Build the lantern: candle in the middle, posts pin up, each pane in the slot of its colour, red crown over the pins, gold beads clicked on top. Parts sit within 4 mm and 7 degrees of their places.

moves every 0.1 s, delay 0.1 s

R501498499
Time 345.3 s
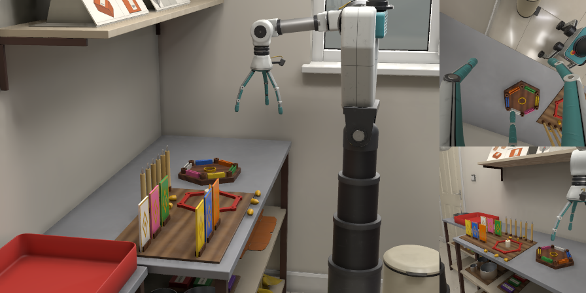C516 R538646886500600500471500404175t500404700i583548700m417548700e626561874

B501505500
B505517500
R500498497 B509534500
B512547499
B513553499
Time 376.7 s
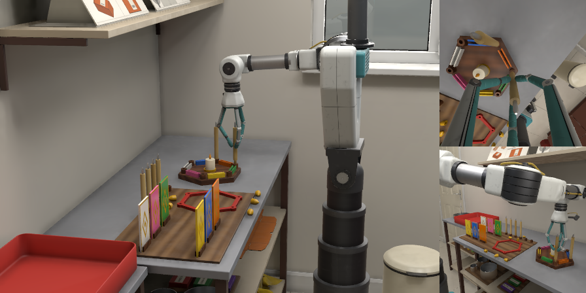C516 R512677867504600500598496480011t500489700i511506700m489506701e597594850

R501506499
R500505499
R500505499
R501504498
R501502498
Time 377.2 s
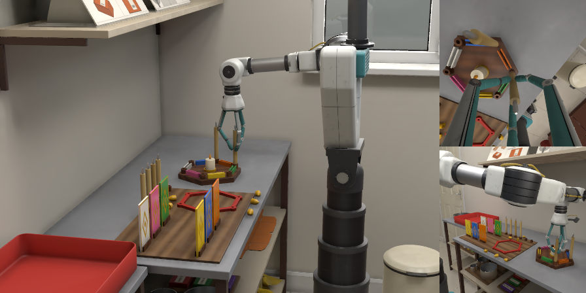C516 R512680868504600500598496480011t500489700i511506700m489506701e596594850

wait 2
Rt500500499i499500500m501500500
R500498499t500501500i500500501m500500501
Rt500499500i501500500m499500500
R500497499t500499500i501500499m499500499
R501495499t500498500i502501499m498501499
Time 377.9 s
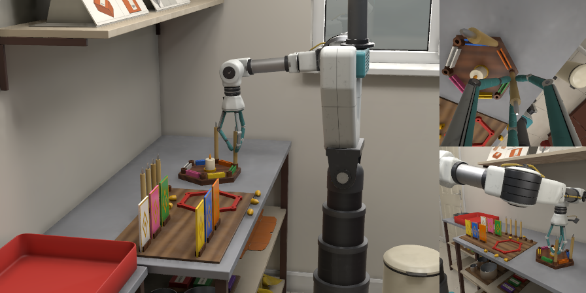C516 R512680867504600500598496480014t500488700i512507701m487507702e596595850

R501491498t500497500m498502500
R501481498t500492500i506504500m494504500
R500471498t500488500i509506500m491506499
R498463499t500485500i513508500m488507499
R494462497t500484500i514508499m486508499
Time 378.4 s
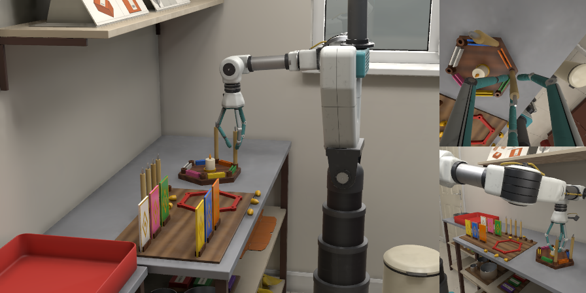C516 R512674867504600500598496480034t500476700i520512700m480512700e597592850

R479466493t500483499i515509499m485508499
R462472489t500483500i515509500m485509500
R443479483t500487500i512507500m488507500
R431485477500500501500m493504500
R428488465
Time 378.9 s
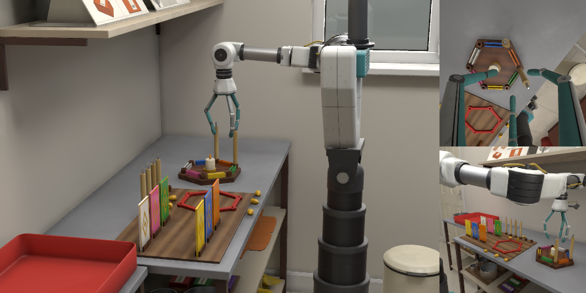C516 R502663865504600499598496480082t500452700i541524700m459524700e587595850

R432489453
R441489441501500501500
R450489432
R458490426501500502500
R463491422
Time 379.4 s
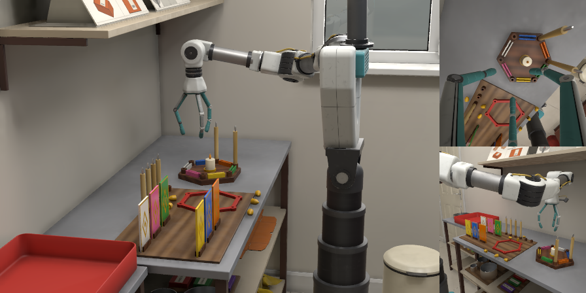C516 R474659844503600500598497479087t500450700i543525700m457525700e558600842

R465491421
R465491421500500501500
R466492420500500501500e456498475
R466492421e456494473
R467495424e457496470
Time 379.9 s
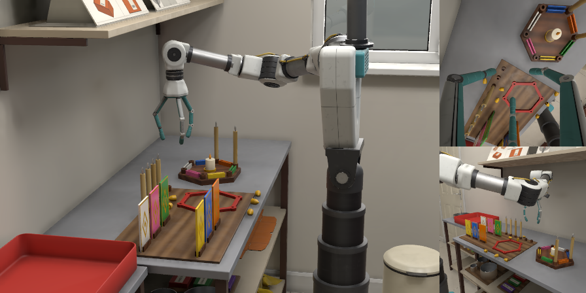C516 R460656816501600500598499480087t500450700i543525700m457525700e544602834

R470498429500500501500e460501468
R476504443
R483508459500500501500
R491507477
hold
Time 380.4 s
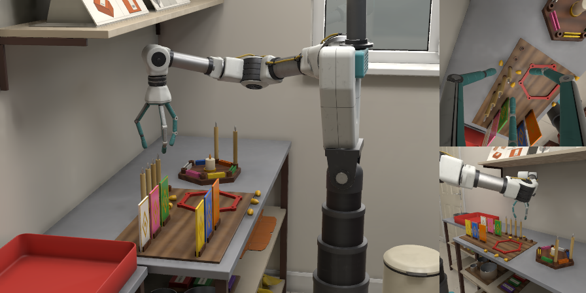C516 R448657788500600501598500480087t500450700i543525700m457525700e528602822

hold
hold
hold
R501514500t500503500i498499500m502499500
R501530501t500508500i493496500m507496500
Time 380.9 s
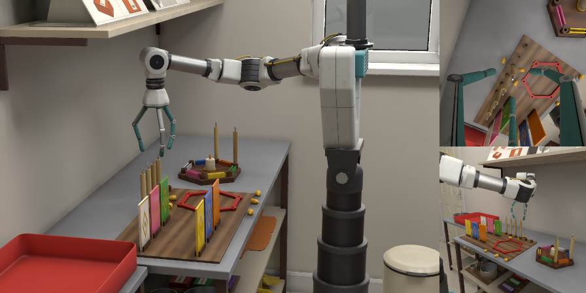C516 R447658787500600500598500480087t500450700i543525700m457525700e528603821

R502549501t500512500i490494500m510494500
R501557500t500512500i490494500m510494500
R501555499t500512500i490494500m510494500
R501545499t500512500i489494500m510494500
R501529499t500505500i490494500m510494500
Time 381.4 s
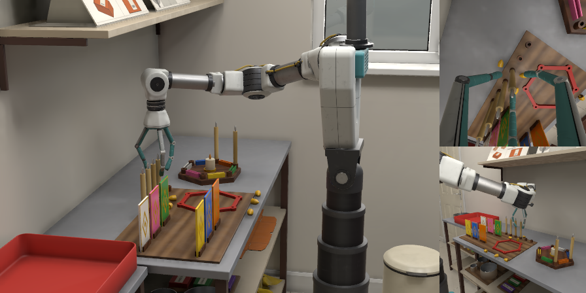C516 R447679787500600500598500480050t500470700i528516700m472516700e530611820

Rt500505499i494496499m506496499
Rt500503500i499499500m501499500
Rt500503499i497498499m503499499
Rt500508498i489494497m511494497
Rt500502500i497499500m503499500
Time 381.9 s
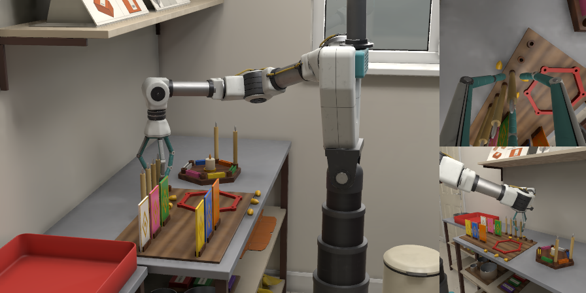C516 R448683787500600500598500480036t500475699i521512699m479512699e531613820

Rt500503501i496498501m504498501
Rt500503501i496498501m504498501
Rt500504501i496498501m504498501
Rt500504501i495497501m505497501
Rt500505501m504498501
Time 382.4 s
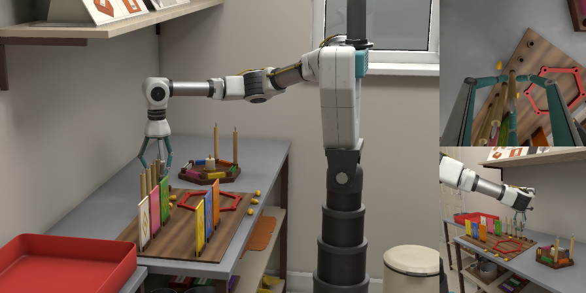C516 R448683787500600500598500480019t500482700i513508699m487508699e531613820

Rt500506500i497498500
Rt500505499
Rt500508498i498498499m502497499
Rt500510498i496497498m504496498
Rt500509497i495496497m504495497
